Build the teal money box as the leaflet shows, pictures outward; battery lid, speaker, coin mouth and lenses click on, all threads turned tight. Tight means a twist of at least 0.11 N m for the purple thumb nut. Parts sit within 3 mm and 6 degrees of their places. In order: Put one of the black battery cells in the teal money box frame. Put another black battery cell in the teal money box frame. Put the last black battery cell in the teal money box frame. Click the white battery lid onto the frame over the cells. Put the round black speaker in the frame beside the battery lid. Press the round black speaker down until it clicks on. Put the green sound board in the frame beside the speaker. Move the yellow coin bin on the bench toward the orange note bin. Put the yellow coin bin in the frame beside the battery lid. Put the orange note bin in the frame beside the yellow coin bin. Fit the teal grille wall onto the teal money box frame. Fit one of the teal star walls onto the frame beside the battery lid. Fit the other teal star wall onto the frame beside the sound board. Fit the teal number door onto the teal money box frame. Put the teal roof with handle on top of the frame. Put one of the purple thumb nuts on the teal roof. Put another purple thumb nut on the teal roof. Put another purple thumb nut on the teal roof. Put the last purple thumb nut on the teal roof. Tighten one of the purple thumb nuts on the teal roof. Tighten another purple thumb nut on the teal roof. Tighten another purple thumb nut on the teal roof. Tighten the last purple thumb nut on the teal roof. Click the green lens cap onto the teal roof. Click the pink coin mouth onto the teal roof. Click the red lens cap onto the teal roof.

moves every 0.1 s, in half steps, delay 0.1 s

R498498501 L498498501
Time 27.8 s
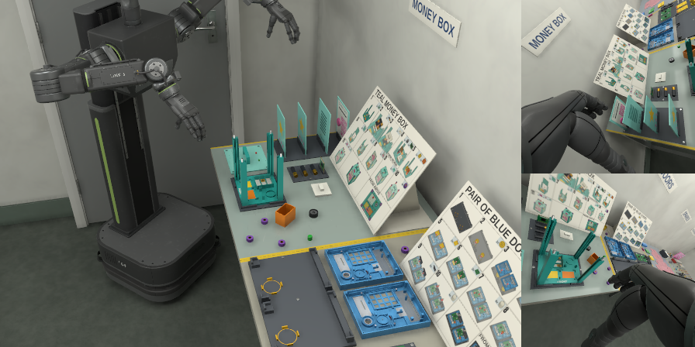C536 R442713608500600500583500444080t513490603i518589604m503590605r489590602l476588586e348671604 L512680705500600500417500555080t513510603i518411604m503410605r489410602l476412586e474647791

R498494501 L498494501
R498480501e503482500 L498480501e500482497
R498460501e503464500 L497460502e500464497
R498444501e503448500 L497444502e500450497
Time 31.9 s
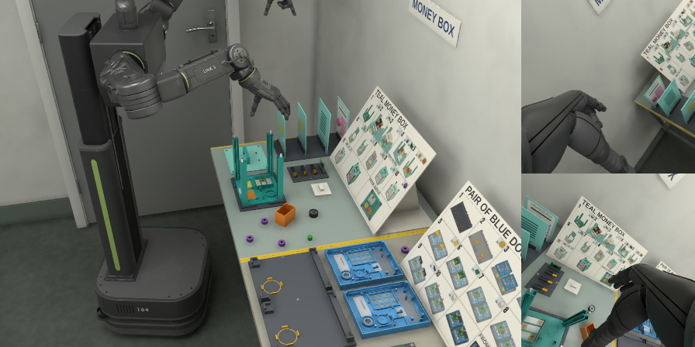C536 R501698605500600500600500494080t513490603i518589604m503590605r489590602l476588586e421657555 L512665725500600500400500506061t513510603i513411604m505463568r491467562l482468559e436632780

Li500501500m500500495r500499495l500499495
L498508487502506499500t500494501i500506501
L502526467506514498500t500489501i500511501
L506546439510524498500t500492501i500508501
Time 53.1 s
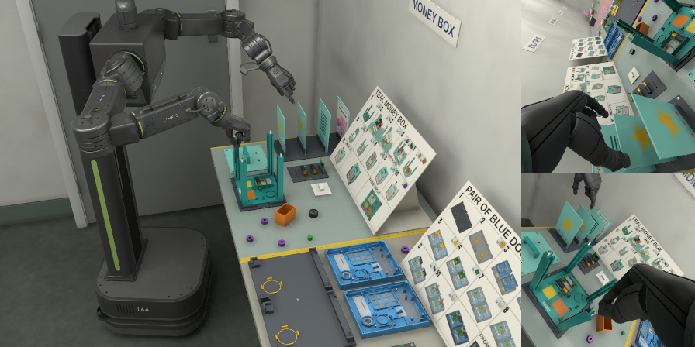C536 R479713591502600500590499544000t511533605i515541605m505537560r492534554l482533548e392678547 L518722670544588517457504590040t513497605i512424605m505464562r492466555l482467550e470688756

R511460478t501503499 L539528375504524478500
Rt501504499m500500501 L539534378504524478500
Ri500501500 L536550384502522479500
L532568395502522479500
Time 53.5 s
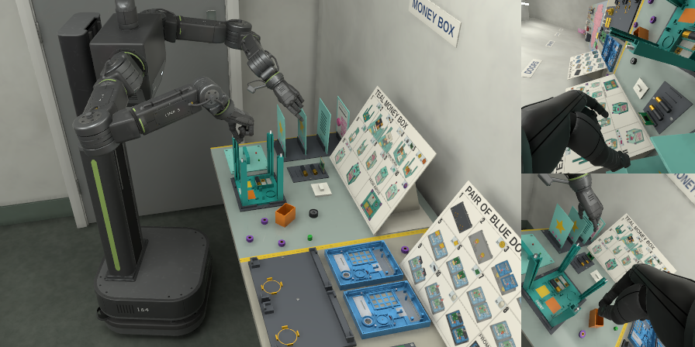C536 R481709588500600500590500543000t511533605i515541605m505537561r492534554l483533549e393676547 L526728649556582513470505595040t513497605i512424605m505464562r492466555l482467550e474692737

L525594417500518483500e494546414
L519612440501514487500
L512624465
L506626484499504496500
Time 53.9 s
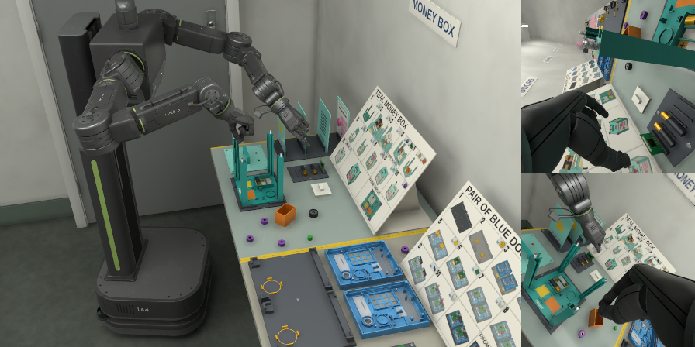C536 R481709588500600500590500543000t511533605i515541605m505537561r492534555l483533549e393676547 L530744636563577509479506597040t513497605i512424605m505464562r492466555l482467550e472700725

L499610496
L498586504
L498552504
hold
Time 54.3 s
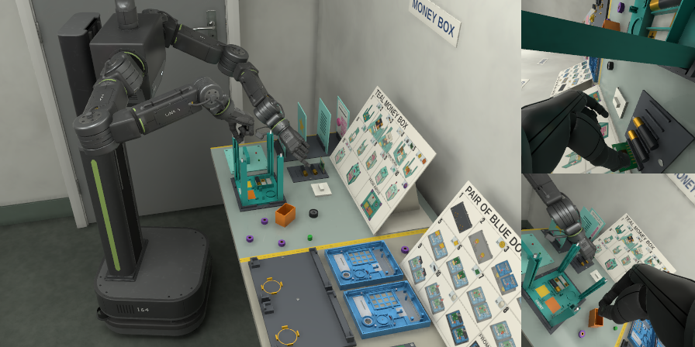C536 R481709588500600500590500543000t511533605i515541605m505537561r492534555l483533549e393676547 L530760635564577508479507598040t513497605i512424605m505464562r492466555l482467550e468709721

hold
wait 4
R498498504 L498498504
L499498506
hold
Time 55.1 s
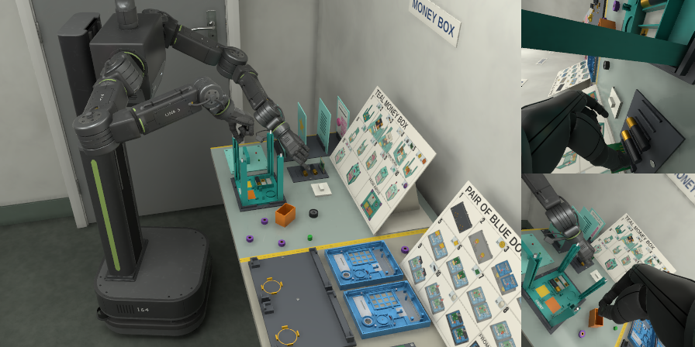C536 R481709588500600500590500543000t511533605i515541605m505537561r492534555l483533549e393676547 L530761635564577508479507598040t513497605i512424605m505464562r492466555l482467550e468709721

R498498504
hold
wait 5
L496518505500500497500
Rm500500499l500500499 L493536507
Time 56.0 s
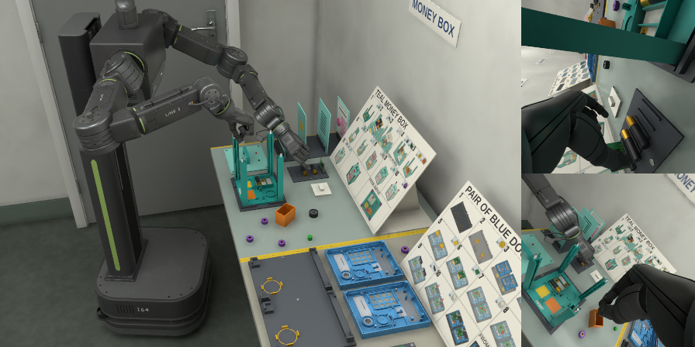C536 R481708588500600500590500543000t511533605i515542605m505537561r492534555l483533549e394676547 L530761636564577508479507598040t513497605i512424605m505464562r492466555l482467550e468710721

Rr500500499 L493548507
L493544505
L497530502
Rt501504498
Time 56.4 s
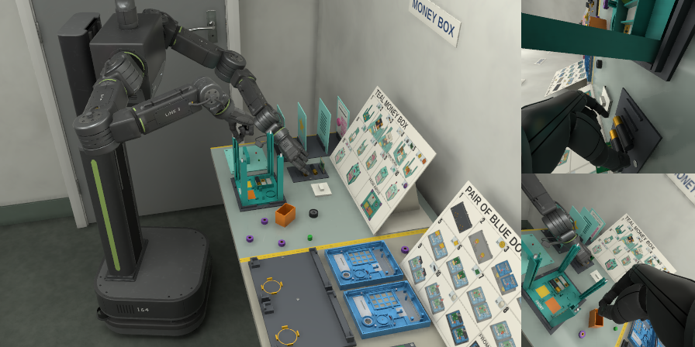C536 R481708588500600500590500543000t511533605i515542605m505537560r492534554l482533548e394676547 L530768636564576508479507598040t513497605i512424605m505464562r492466555l482467550e466714720

hold
Rt501505498i501498499
Ri501498499m500500498r500500499l500500499 Li500503500
Rr500500498l500500498 Lt500497500i500505500
Rt501504499i500501500
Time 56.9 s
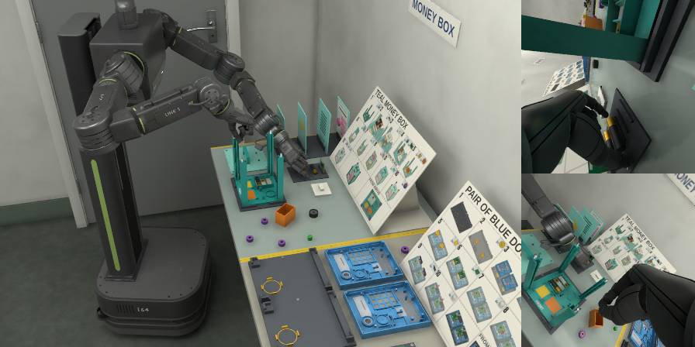C536 R481708588500600500590500543000t511533604i516541605m505537560r492534553l482533548e394676547 L529770636564576508479507598039t512497605i512426605m505464562r492466555l482467550e465714719

Rr500500499l500500499 Lt501497500i500505500
Rt501504499m500500501r500500501l500500501 Lt501497500i500505500
Li500505500
Lt501497500i500505500
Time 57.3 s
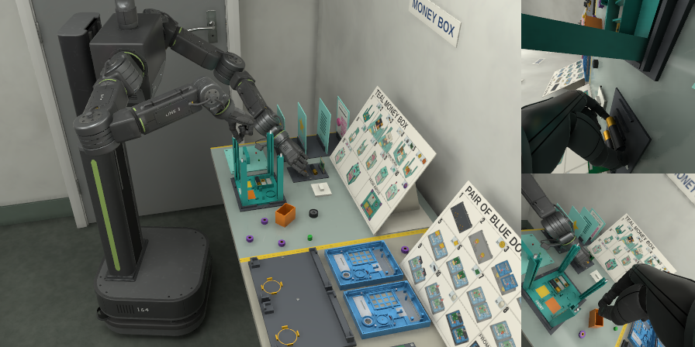C536 R481709588500600500590500543000t511533604i516541605m505537559r492534552l482533547e394676547 L530770636564576508479507598033t512494605i512432605m505464562r492466555l482467550e465714719

Rt501503499 Lt501501500i500501500
Lt501495500i501505500r500500499
Lt501489500i501511499m500500497r500500497l500500498
Rt501504499 Lt502484499i502515498
Ri500501500 Ll501500498
Lt502483498i502515497m500500497r500500498l501499498
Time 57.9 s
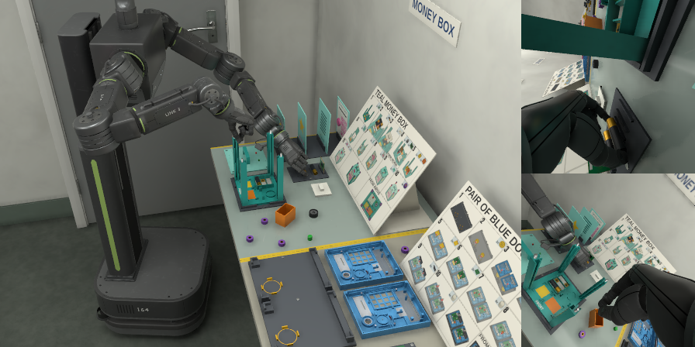C536 R481708588500600500590500543000t511533604i516541605m505537560r492534553l482533548e394676547 L530770636564576508479507598031t512493605i513435606m505464559r492466553l482467548e465714720

Li501515497r500500498
Ri500502500 Lm500500497r500500498l500500498
Rt501503499 Lm500500497r500500498l500500498
hold
Ri500501500 Lm500500498r500500498l500500498
Rt501504499
Lm500499498r500499498l500499498
hold
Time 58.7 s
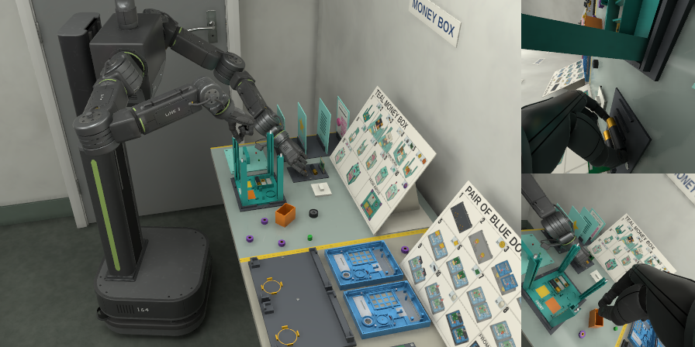C536 R481708588500600500590500543000t511533604i516541605m505537560r492534553l482533548e394676547 L530770636564576508479507598031t512492605i513435605m505462553r492465548l482465543e465714720

hold
Rt501503499
hold
Lr500499499
hold
Rt501504499
Ri500501500
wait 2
Rt501503499
L497488502
L497470502
L498440501e519468513
